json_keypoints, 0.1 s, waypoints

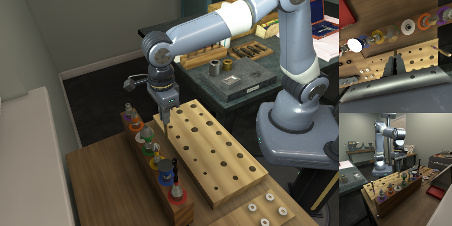R 508 222 1021, 1 1 -100, 59 -81 0, 9. Base. Camera 387 722 1506, 15 -73 -67, -99 -15 -6
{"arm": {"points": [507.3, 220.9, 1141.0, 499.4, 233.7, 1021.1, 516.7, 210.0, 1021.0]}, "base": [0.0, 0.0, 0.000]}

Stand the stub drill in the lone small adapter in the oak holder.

{"arm": {"points": [570.7, 202.8, 1152.3, 565.6, 211.7, 1032.3, 577.3, 195.5, 1032.3]}, "base": [-0.5, -0.1, 0.000]}
